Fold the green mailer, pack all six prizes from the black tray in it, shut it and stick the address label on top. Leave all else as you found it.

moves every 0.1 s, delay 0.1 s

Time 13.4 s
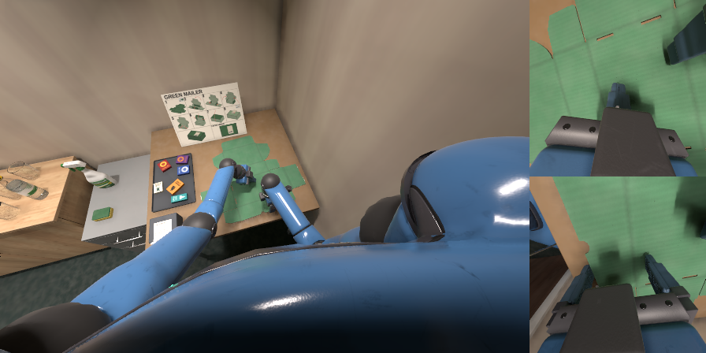C560 R503716335499600504466496594094e545654265 L483717367544588518492524403000e449637283

R496488512
R495486514
R495487515
R496489514
R496490513
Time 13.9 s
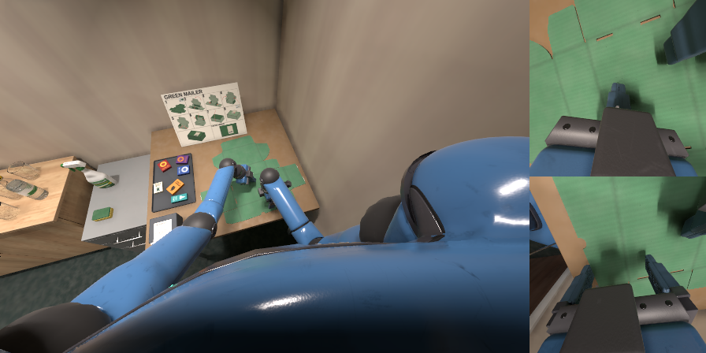C560 R501708339498600505466495594094e543654268 L483717367544588518492524403000e449637282

R496491513
R497493512
R498497509
R499500505
hold
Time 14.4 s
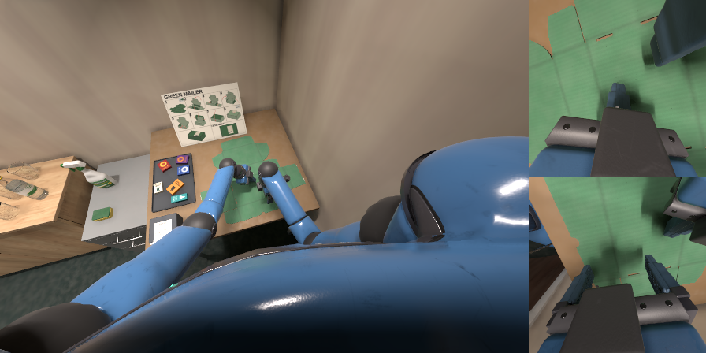C560 R500705342498600505466494594094e541654271 L483717367544588518492524403000e449637283

hold
R508504495502500500500 L501515496
R516506486504500501500 L502512495
R519506481504500502500 L504512490
R520505480504500502500 L507512484
R520505480505500501500 L510512476
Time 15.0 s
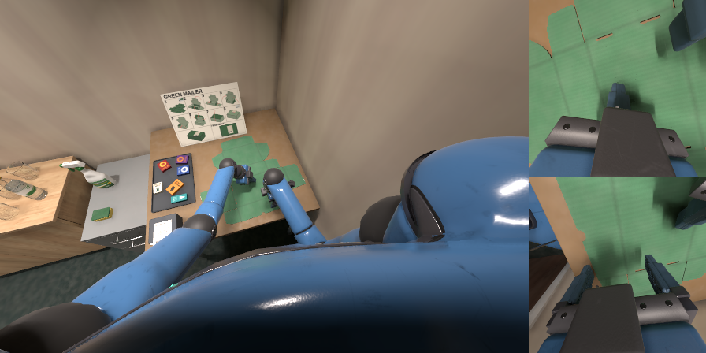C560 R507707334496599511467489594094e549654257 L484717365543588518492524403000e450639278

R520505480505500501500 L512512470
R520505480504500502500 L513512468
R519505480504500502500 L513512470
R519505480505499501500 L512512472
R518504481505499501500 L510513477
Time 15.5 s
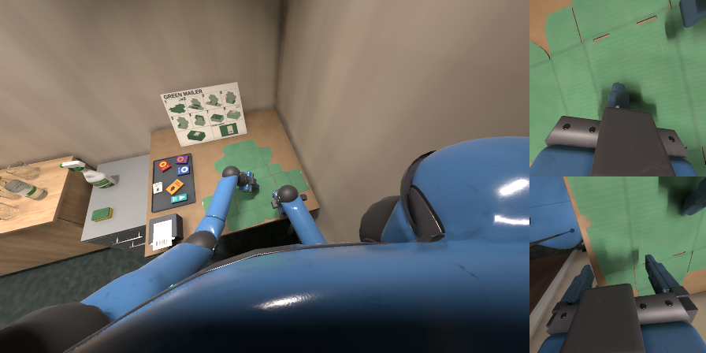C560 R519710322493598520467478592094e558650238 L489717352543588519492525403000e450646265

R511502489 L507515484
R504501497 L504518489
L503519492
hold
hold
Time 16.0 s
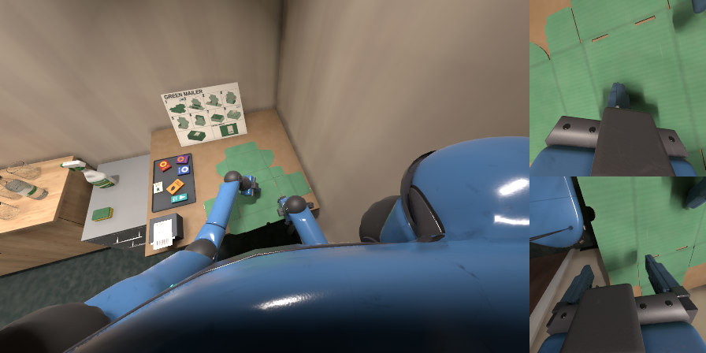C560 R522710319492597523466476591094e560649234 L490717351543588520492526404000e450647264

hold
hold
R500501502
hold
R501501501
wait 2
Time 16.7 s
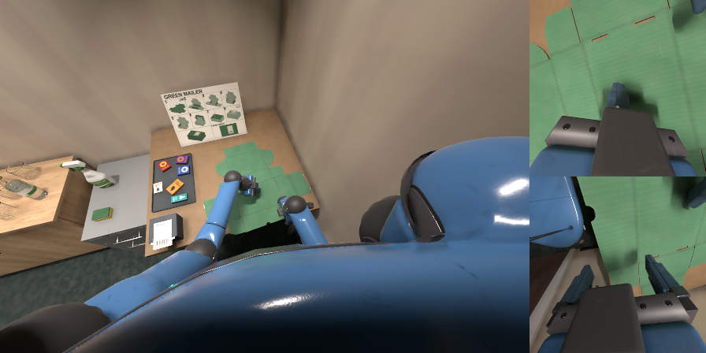C560 R522710319492597523466476591094e560649234 L490717351543588520492525404000e450647264

hold
R499517509500501501500
R498530516
R497522518
R496507517
R497498511
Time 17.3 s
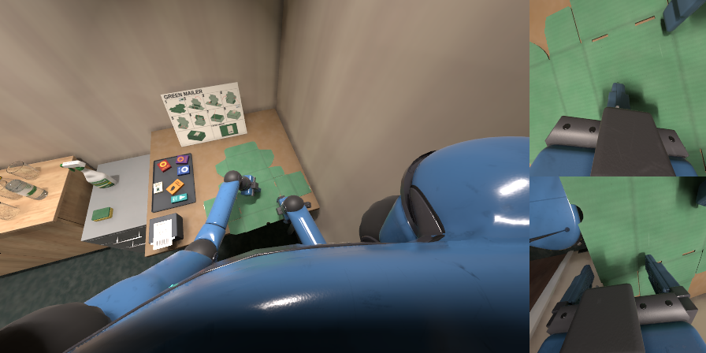C560 R520718325492597523467476591094e556651239 L490717351543588519492525404000e450647264

R499492507
R497483511501500501500
R496477515502500501500
R494475521503500501500
R491477526
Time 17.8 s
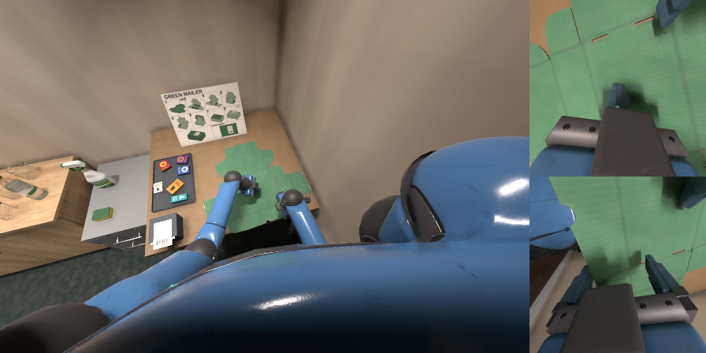C560 R519711328492597522467477591094e555652243 L490717352543588520492526404000e450647264

R489483531500500503500
R489490534498501504500
R490496534496501505500
R490500531494500505500
R491504529493500505500
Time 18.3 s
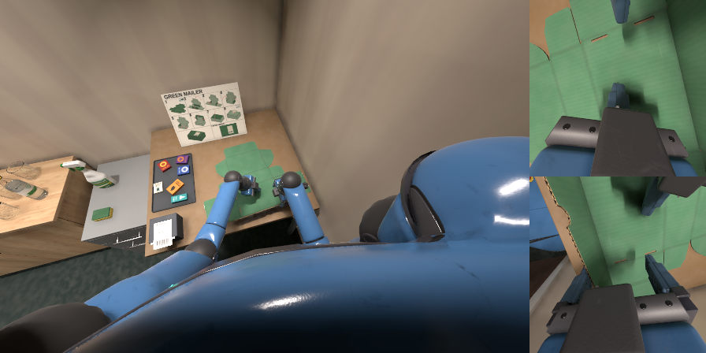C560 R515704341487598515468481593094e548654259 L490717351543588520492525404000e450647264

R491508528493500505500
R492513527494499504500
R493518524495499503500
R494523520497500501500
R495525516499500500500
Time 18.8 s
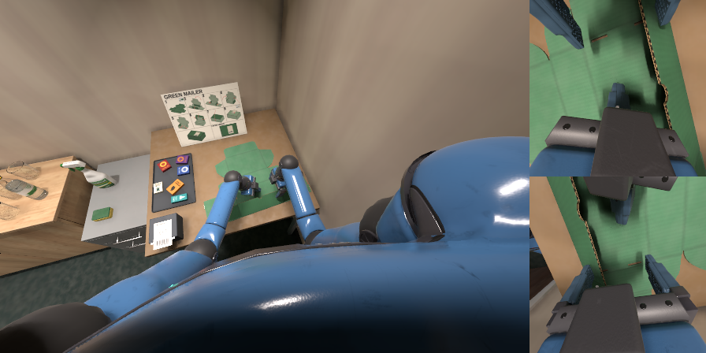C560 R510710353481598501468493595094e543653277 L490717352543588520492526404000e450647264

R497521513
R497518511
hold
R498512508
R501497501508499503500
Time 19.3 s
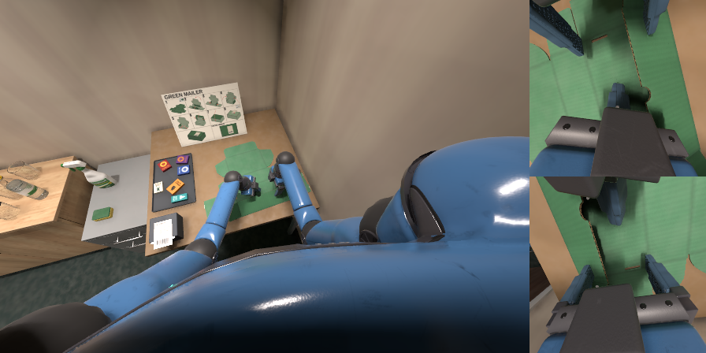C560 R510712355483599497468498595094e542652281 L490717352543588521492527404000e450647265

R504481493509499502500
R507472483510500500500
R509469476510500498500
R509467476509500498500
R508468480508503499460 L502518492498500499500
